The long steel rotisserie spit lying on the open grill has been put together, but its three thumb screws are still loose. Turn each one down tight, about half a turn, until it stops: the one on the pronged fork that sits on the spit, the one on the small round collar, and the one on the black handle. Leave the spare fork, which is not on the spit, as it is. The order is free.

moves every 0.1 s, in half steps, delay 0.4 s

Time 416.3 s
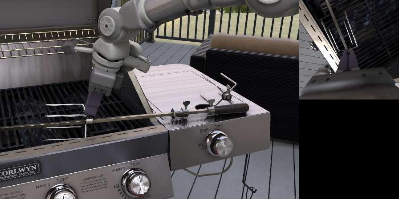C522 R466592453468594515494482598007e550511399

hold
hold
R502496500
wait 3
R500496500500500500509
hold
hold
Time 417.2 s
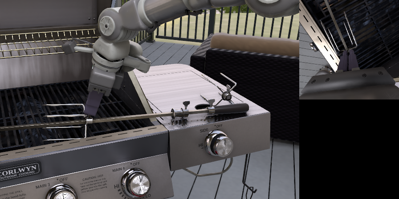C522 R466592453468594515494482598007e550510399

hold
hold
hold
hold
R502492499
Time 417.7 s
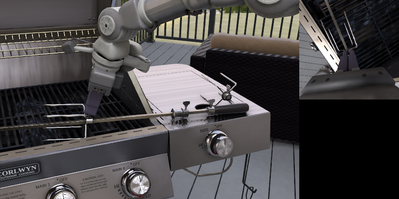C522 R465591453468594515494482598014e550510399

R502482499
R502464499
R500450500
R500434498501500502500
R503424497504500507540
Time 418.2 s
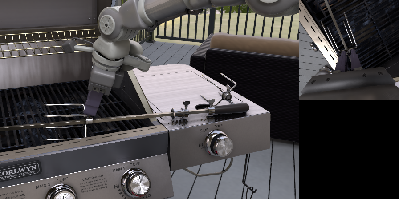C522 R466591453468594515494482598016e550510399

R510412492511500515540
R517406490515500524540
R529408482521500532540
R537412474524500536540
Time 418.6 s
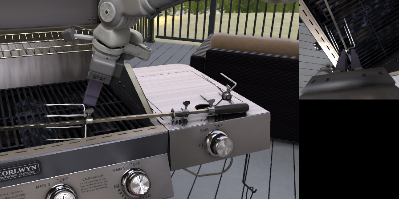C522 R466583453468593516494482598016e551505398

R547422468526500537533
R549432464526500537500
R552446463525500535500
R549456466521500532500
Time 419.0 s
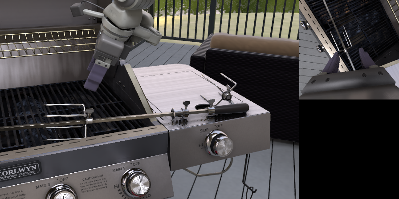C522 R469567451453585525499471596082e559479395

R544466469517500524500
R535474475512500517500
R523486483508500510500
hold
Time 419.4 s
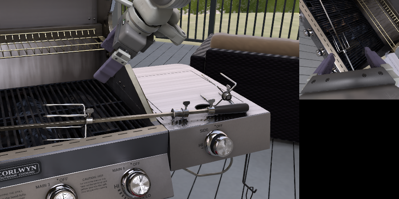C522 R477557446438569536506458590094e569463391

hold
hold
hold
R500498500
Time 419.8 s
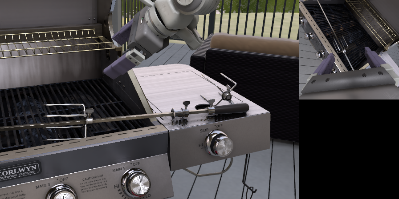C522 R481554442432562540510453588094e573458390

hold
hold
hold
hold
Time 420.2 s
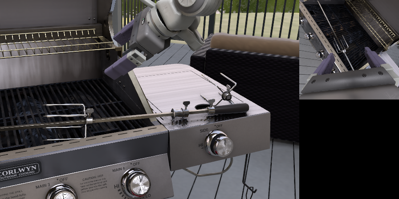C522 R481554442432562540510453588094e574458390

hold
hold
hold
hold
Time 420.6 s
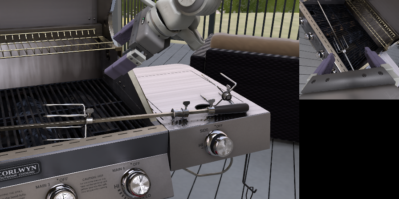C522 R481554442432562540510453588094e574458390

hold
hold
hold
hold
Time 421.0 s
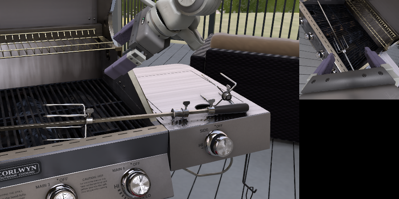C522 R481554442432562540510453588094e574458390

hold
hold
hold
hold
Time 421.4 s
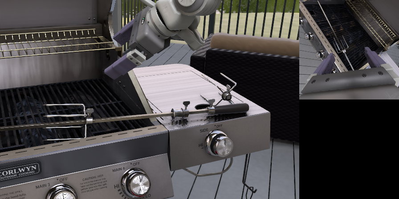C522 R481554442432562540510453588094e574458390

done
